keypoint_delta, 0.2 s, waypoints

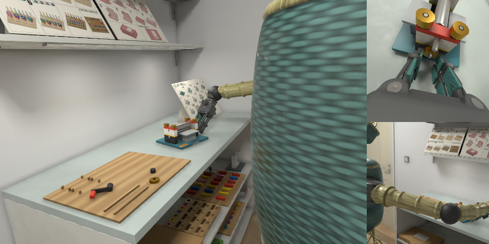R 51 354 1271, -50 71 -50, -70 0 71, 30. Base. Camera 395, -2 24 97, 100 7 0

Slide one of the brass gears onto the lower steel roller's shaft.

R494500493478501523520500481 B500500500
